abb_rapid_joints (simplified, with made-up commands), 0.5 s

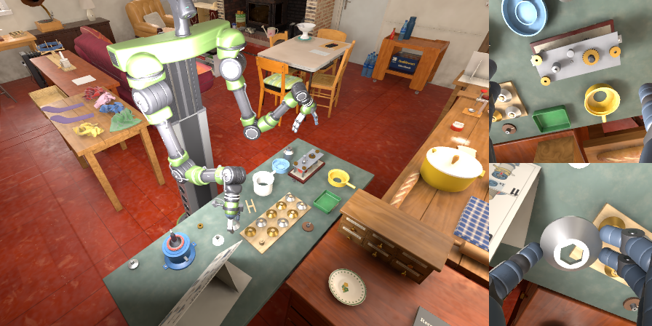R joints -10 7 113 -36 -98 -128, 519 -209 956, 0 0 -100, -58 81 0, 51, tips 0 -34 146, 12 35 147, -12 33 147. L joints 35 9 133 -23 -106 -158, 385 481 1067, 0 0 -100, 34 94 0, 126, tips 0 75 145, 12 -74 147, -12 -74 147. Torso joints 666. Base. Camera 1036 -610 1875, -55 51 -66, 70 71 -3
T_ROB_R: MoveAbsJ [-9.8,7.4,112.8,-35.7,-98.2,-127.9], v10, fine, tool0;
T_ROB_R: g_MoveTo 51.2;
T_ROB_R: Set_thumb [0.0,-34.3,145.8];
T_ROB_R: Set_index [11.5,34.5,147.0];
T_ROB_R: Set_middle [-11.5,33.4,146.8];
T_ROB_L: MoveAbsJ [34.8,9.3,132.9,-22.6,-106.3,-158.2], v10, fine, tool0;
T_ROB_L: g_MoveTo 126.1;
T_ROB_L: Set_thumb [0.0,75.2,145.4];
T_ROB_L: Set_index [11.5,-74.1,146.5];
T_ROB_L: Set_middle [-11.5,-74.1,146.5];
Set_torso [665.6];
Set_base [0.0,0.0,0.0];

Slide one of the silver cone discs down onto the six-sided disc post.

T_ROB_R: MoveAbsJ [4.0,3.2,130.3,-33.9,-105.6,-141.1], v300, fine, tool0;
T_ROB_R: g_MoveTo 36.3;
T_ROB_R: Set_thumb [0.0,-30.6,145.0];
T_ROB_R: Set_index [11.5,29.8,146.5];
T_ROB_R: Set_middle [-11.5,31.4,146.6];
Set_base [-0.1,0.1,0.0];
